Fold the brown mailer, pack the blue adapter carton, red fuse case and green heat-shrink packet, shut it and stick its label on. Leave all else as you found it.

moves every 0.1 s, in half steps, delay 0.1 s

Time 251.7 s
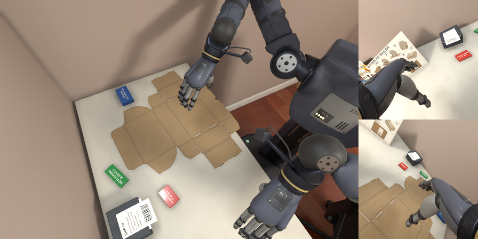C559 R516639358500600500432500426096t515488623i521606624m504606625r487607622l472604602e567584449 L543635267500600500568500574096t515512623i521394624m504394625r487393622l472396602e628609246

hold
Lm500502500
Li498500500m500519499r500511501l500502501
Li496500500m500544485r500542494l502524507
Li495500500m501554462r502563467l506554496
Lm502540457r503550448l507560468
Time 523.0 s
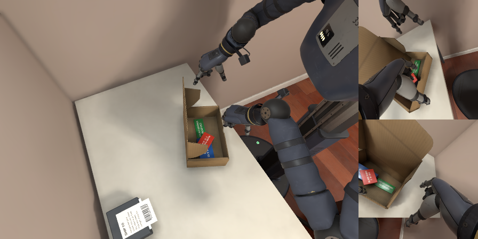C559 R525644385508600500401508488072t515488623i515605624m506543574r490540566l478539559e576625455 L550661336512599497575489435059t515504625i516404626m506456574r490460566l478461560e586619243

R437428500496480508500 L479492399502474480500t500499500i499500500l501500500
R439430489495480510500 L481492403500474481500t500498500i500503500
R442434473496482512500 L477490406500474481500t500494501i500507501m500500497r500499498l500500498
R446440457496484512500 L470492411503476482500t500493501i501508501r500500497
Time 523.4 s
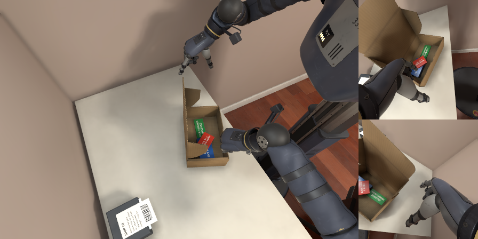C559 R511628384502600498404501473072t515488623i515605624m506543574r490540566l478539559e564619452 L546659315527596502584478450054t515501625i515407626m506456574r490460566l479461560e591603229

R447444442494484513500 L455498427502478487500t500502499i500496499m500500501r500500501l500500501
R449446435494484513500 L439500444503482491500l500500502
R449446435494484515500 L422504469502488493500
R449448435492486515500 L410508488503490497500
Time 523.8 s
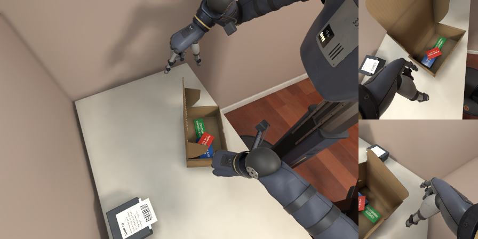C559 R499616370493600494408491461072t515488623i515605624m506543574r490540566l478539559e552615442 L535659300535593509588471463055t515501625i515405625m506456574r490460566l479461560e590598226

R451450436492486513500 L409512505507492502500
R455456435494486513500 L413516516513492508500e463530529
R462472430494488515500 L422520532521494514500
R472494427494492515500 L433526545528496520500
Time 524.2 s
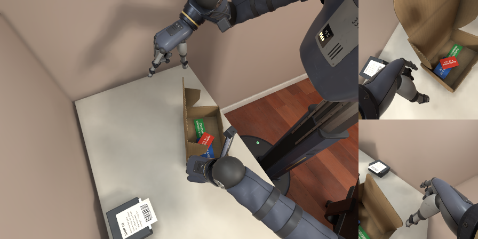C559 R488605356484598488414480452072t515488623i515605624m506543574r490540566l478539559e544610431 L515662302532593519591475466057t515502624i515404625m506456574r490460566l479461560e582606233

R483520423496496512500 L441530557532494525500
R493542422496500512500 L449532561532494525500
R499556420496502512500 L469520540520496516500
R498556425495504510500e515526455
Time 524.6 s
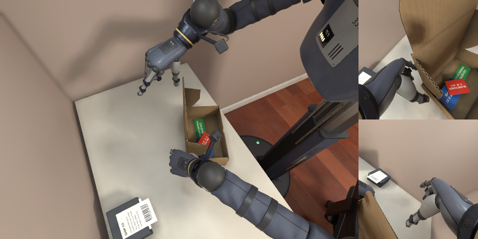C559 R484611338476596485418471451072t515488623i515605624m506543574r490540566l478539559e544614420 L502668315517590540594498466057t515502624i515404625m506456574r490460566l479461560e581615241

R501536453 L501500502
R503512484 L502500499501500502500
R503502501501500502500
hold
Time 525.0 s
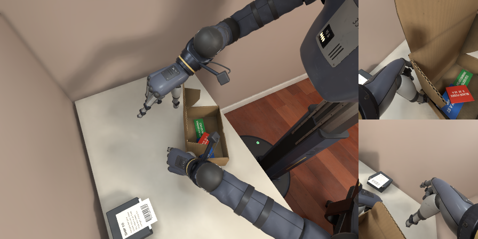C559 R484617330472595484418468452072t515488623i515605624m506543574r490540566l478539559e545616416 L501668315515590541594500466057t515502624i515404625m506456574r490460566l479461560e581615240

L501500502
R500500500
hold
hold
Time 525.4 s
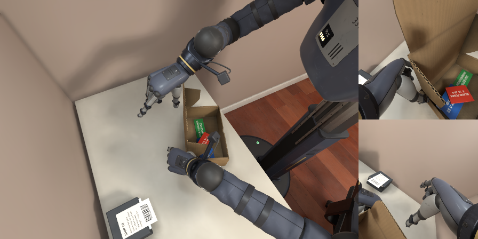C559 R484617330472595484418468452072t515488623i515605624m506543574r490540566l478539559e545616416 L501668315515590541594500466057t515502624i515404625m506456574r490460566l479461560e581615240

L503500501
hold
hold
hold
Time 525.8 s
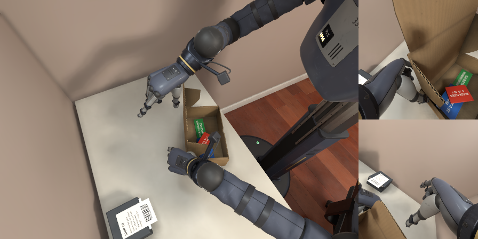C559 R484617330472595484418468452072t515488623i515605624m506543574r490540566l478539559e545616416 L502668315515590541594500466057t515502624i515404625m506456574r490460566l479461560e581615240

hold
Ri501500500m500500506r500500501 L501500502
Ri503501500m499505523r500499515l501497507
Ri505501501m498528544r498512540l501501528
Ri505500500m498551543r497547552l497527546
Rm499556524r497561537l492557537
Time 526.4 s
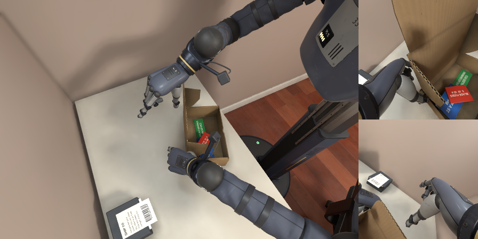C559 R484617330472595484418468452080t515488623i519607624m504558611r489544597l480537580e545616416 L502668316515590541594500466057t515502624i515404625m506456574r490460566l479461560e581615240

Rm500530506r500552513l493557514
Rm500516499r501521500l496538495
Rr500510498l500514495
Rm500505500r500504499l500507497 L500502500
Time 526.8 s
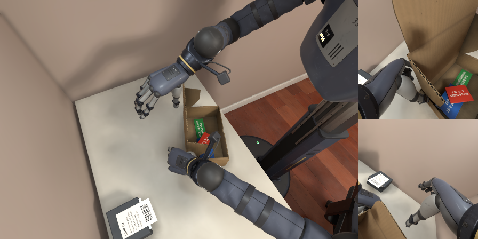C559 R484617330472595484418468452096t515488623i521601626m504603625r488603623l471600604e545616416 L502668316515590541594500466057t515502624i515404625m506456574r490460566l479461560e581615240

R509500501 L501516502
R517500501 L501528504
R519500500 L501528504
R515500501500502500500 L501522502
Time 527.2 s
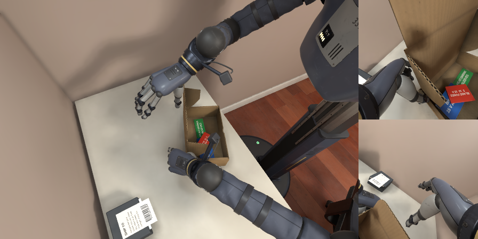C559 R486617330472595484418468452096t515488623i521601626m504607625r488607622l472603603e546617417 L501672316515590541594500466058t515503624i515404625m506456574r490460566l479461560e581616242

R509502501
R502502499
Lt497497500
Lt497497501
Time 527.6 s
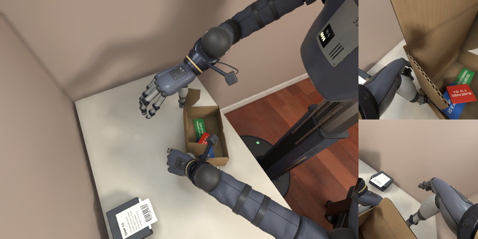C559 R488617330472595484418467453096t515488623i521601626m504606625r488607622l472603603e547617417 L501672316515590541594499466059t517504624i515404625m506456574r490460566l479461560e581616242

L507514502501500502500t496496501
Lt496495501
R517500501
R543502503 Lt496495500
R560506503498500501500 Lt495495500
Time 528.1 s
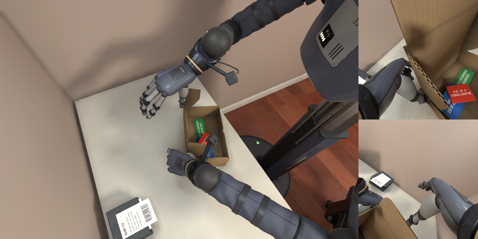C559 R489617330472595484418468453096t515488623i521601626m504607625r488607622l472603603e547618417 L501672316516590541594499466059t517504624i515404625m506456574r490460566l479461560e581616242

R564506502
R564508502 Lt495494501
R562512503501500502500 Lt495494501
R562516503e522520510 Lt494494501
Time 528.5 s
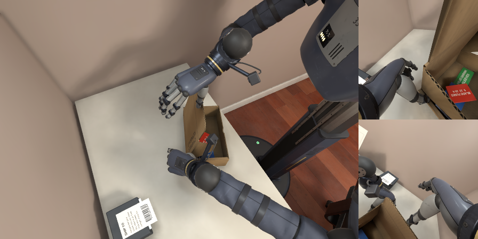C559 R505619331471594483418466453096t514489623i521601626m504606625r488607622l472603603e554624419 L501672316516590541594499466058t516504624i515404625m506456574r490460566l479461560e581616242

R561522501t501498499e525520511
R559526501500500500500t502497499e528522510
R558530502t502496499 Lt494493500
R555534501500500500500 L506516504499510503500
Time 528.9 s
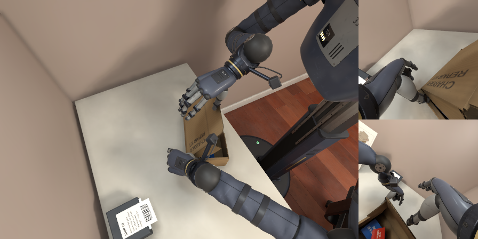C559 R518624331469594483419465453096t514490623i521601626m504606625r488607622l472603603e560629421 L501672316516590541594498466058t516504624i515404625m506456574r490460566l479461560e581616242

R551538502t502496499 L509516510497522503500
R549544503498500501500 L510516511497530503500
R551550502t502497499 L511516513497532503500
R553560501 L511516513495534504500t493494500
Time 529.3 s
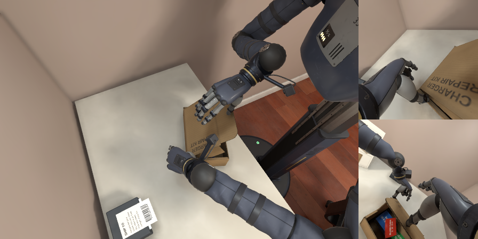C559 R530632332469593482419464454096t515488623i521601626m504606625r488607622l472603603e570635424 L503673318523591536587497451057t516502624i515404625m506456574r490460566l479461560e576615244

R551570502499500503500e550520530 L511516513495534504500
R547578501e549516532 L510516511497534503500t493494501
R540582501 L510514511497534503500
R530586503498500501500 L510514511497532503500t493495501
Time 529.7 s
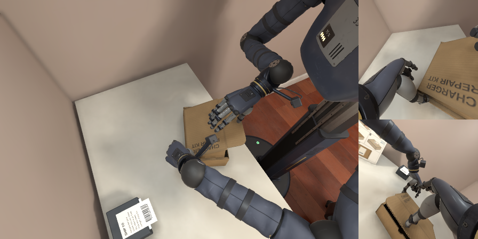C559 R541648332467593481420462454096t516486623i521601626m504606625r488607622l472603603e581639430 L504673320531592525572495431056t516502625i515404625m506456574r490460566l479461560e570615248

R523588501t500499500 L510514511497532503500t493495500
R511586501499500503500e527504518 L510514511496534501500
R496576499499500504500t499500500e513500513 L510516511496534501500
R482564502496500508500e512500511 L507514508499526503500
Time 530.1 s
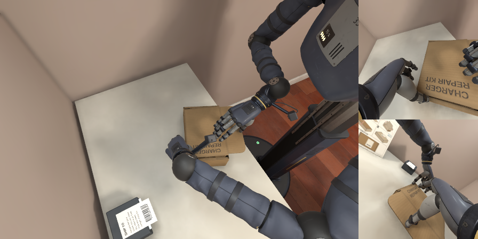C559 R546666332466592480420461454096t516485622i521601626m504606625r488607622l472603603e588640434 L507673323535593513553492416057t515502625i515404625m506456574r490460566l479461560e564615252

R475552502490500514500t499502501e515500512 Lt493495500
R474538504490500516500t498504501
R478524503494500513500
R482514502497500509500t498505502
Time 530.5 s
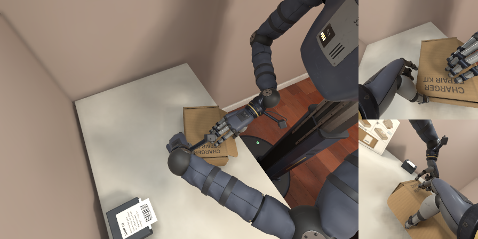C559 R542675333458588475424452456096t516485622i521601626m504606625r488607622l472603603e590640436 L507673323536593509547491412057t514503624i515404625m506456574r490460566l479461560e563615253

R485508501497500505500 Lt494494500
R503506501500500500500t498506502
R526506502503500497500t498507502 Lt495494500
R538498500509500489500
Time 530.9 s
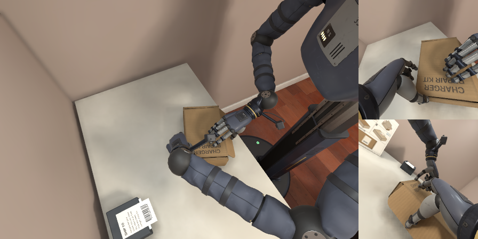C559 R542676333457587475425450457096t516486623i521601626m504606625r488607622l472603603e590640436 L507674323536593509546491412057t514503624i515404625m506456574r490460566l479461560e563615253

R534484495513502477500
R521484493513500477500t499500500 Lt494493501
R507490496508498487500t499499500
R493498498504500494500t501497500i501504499e484498495
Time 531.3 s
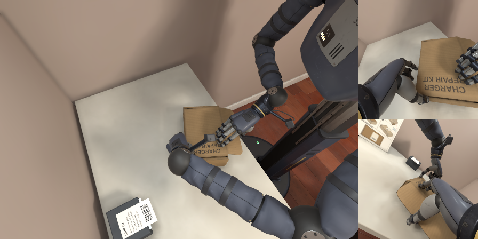C559 R550674332471594483419466453096t514491624i521602625m504606625r488607622l472603603e591641433 L507674323536593509547491412058t515503624i515404625m506456574r490460566l479461560e563615253

R480500498t501497499i501505498
R475496502496500506500
R480490502489500518500i500504499 Lt495493501
R483486506484500527500i500503499
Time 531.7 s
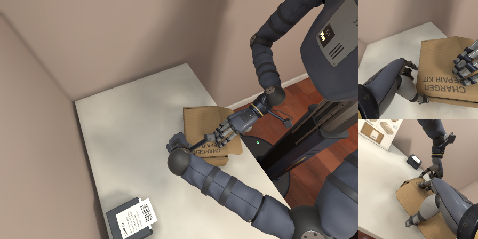C559 R547673332470594483419465453096t516486622i521604625m504606625r488607622l472603603e589641433 L507674323536593509547491412058t515503624i515404625m506456574r490460566l479461560e563615253

R483484506483500531500t499503501i500501499
R480482504484500528500t499505502i500499500
R476482504485500524500t498507502 Lt495493500
R469482502491500518500t498509503
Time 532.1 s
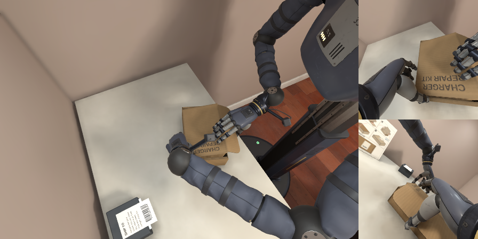C559 R543669333450582471429442459096t516481621i521606624m504606625r488607622l472603603e594640438 L507673323535593509547491412058t515503625i514403625m506456574r490460566l479461560e563615253

R464480499t498511504e478494503
R458476499500500500500t498512504e466492501 Li502502501
R455476498501500496500t498510503e465492497
R450482495504500492500t498509503e460492492
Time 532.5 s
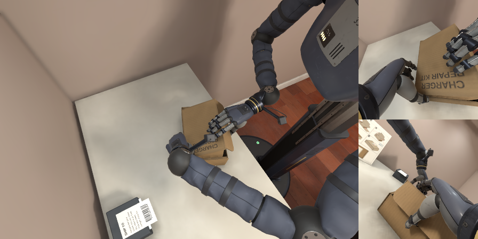C559 R537664333447579469431439461096t515488623i521606624m504606625r488607622l472603603e588639438 L507673323535593509547491412058t515502624i514403625m506456574r490460566l479461560e563615253

R441492492509500489500
R449500494507500489500t499505501 Li502502501
Rt499503501 Li502503501
Rt500502500 Lt495493501
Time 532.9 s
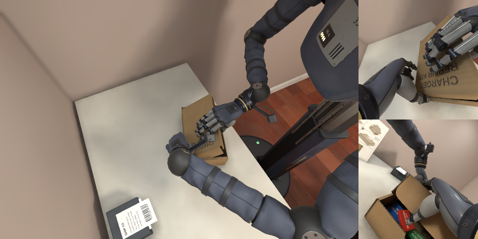C559 R527663332453584473427446458096t514492624i521606624m504606625r488607622l472603603e581637436 L507674323535593510547491412058t515503624i515403626m506456574r490460566l479461560e563615253

Rt500501500
Rt500501500
R496502499t500499500
hold
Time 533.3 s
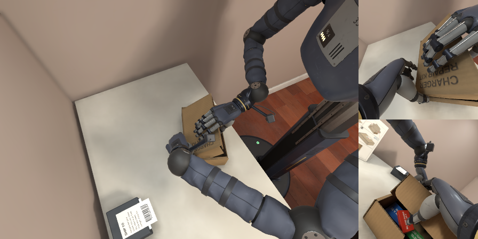C559 R527662332453584473427446458096t515491624i521606624m504606625r488607622l472603603e581637436 L507673323535593510547491412057t515503625i515404626m506456574r490460566l479461560e563615253

Lt497495500
Rt500501500 Lt499493501i500505501m500500499r500500499l500500499
Lt500489501i500510501m500500497r500500497l501500497
R496502499501498497500i500494502m500496500r500496500l500497502 Lt499491501i500508501
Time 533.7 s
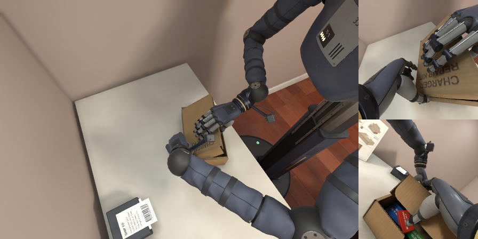C559 R527662332453584473427446458096t516488623i521606624m504606625r488607622l472603603e581637436 L507674323535593509547491412056t516502624i515406626m506456573r490460565l479461559e563615253

R496510501508496487500t499500500m500495500r500495500 Lt499492501m500500497r500500497l501500497
R494516502515496476500t499500500m500495500l500498501 Lt498494500i501503500m500500497r500500497l500500497
R494516500518496471500t499509502i500498500m500501500r500494500l500498501 Lt498495500i501501500m500500497r500500497
R494516496518498471500t499507502i500500499m500498500r500499500l500501500 Lt498496500r500499498l500499499
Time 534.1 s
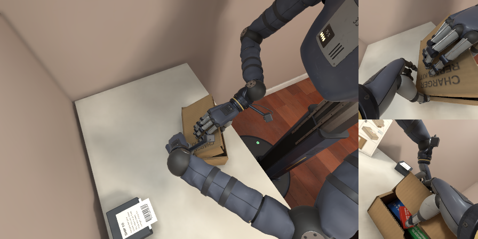C559 R527665333467592480421461452096t516488623i521600626m504602625r488600622l472598605e575635435 L507674323535593509547491412055t517502624i514407626m506456569r490460561l479461555e563615253

R494512496515500476500t498507502 Lr500499500
R499512496514498479500i500498501m500498500e468488481 Lm500500501r500499501l500500501
R503512497511498482500t498506501i500495502e474490485 Li501501500m500500502r500500502l500500502
R508514497510500484500t498507501i501493502 Lt498496501m500500503r500500502
